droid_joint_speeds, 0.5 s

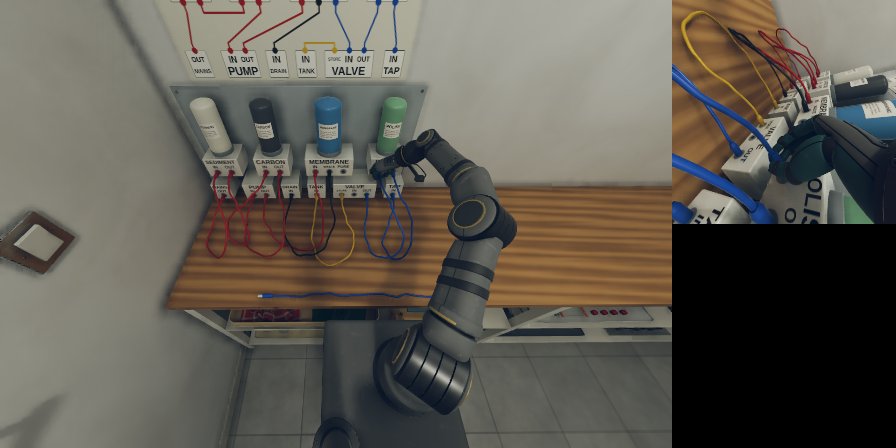R joints 34 58 46 56 3 57 -109, 651 -2 1004, 43 -1 -90, 4 100 0, 9, tips 12 29 104, 20 51 105, 6 51 105. Torso joints 573. Base. Head 0 52. Camera 15 158 1538, 61 0 -79, 0 -100 0

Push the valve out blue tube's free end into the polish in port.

[-0.05, 0.05, -0.02, -0.11, -0.01, 0.04, 0.01, 1.00, 0.004, 0.017, -0.010, -0.002, -0.010, -0.005, -0.001, -0.010, -0.006, 0.000, 0.000, 0.000, 0.000, 0.00, 0.00]
